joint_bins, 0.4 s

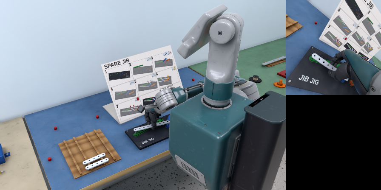R joints 61 50 -81 133 30 -97 95, 442 -121 845, 0 0 -100, 95 -30 1, 15, tips 15 32 125, 24 62 125, 6 61 125, -10 41 59, -22 41 54. Torso joints 645. Base. Camera -286 535 1615, 65 -54 -53, -65 -76 -2

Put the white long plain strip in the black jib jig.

126 122 125 126 122 119 133 0 128 128 128 128 128 128 128 128 128 128 128 128 128 128 128 128 128 128 128
